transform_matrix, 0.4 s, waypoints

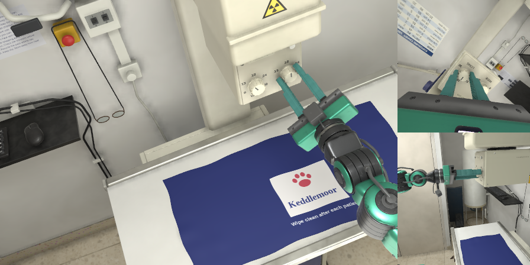R 744 23 1481, 100 4 -1, -4 87 -50, 36. Camera 77 297 2234, 63 -4 -78, -29 -94 -18
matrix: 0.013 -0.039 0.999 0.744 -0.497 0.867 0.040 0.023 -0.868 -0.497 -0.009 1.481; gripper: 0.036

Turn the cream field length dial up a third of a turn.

matrix: 0.017 -0.037 0.999 0.745 -0.501 0.864 0.040 0.023 -0.865 -0.501 -0.004 1.483; gripper: 0.060
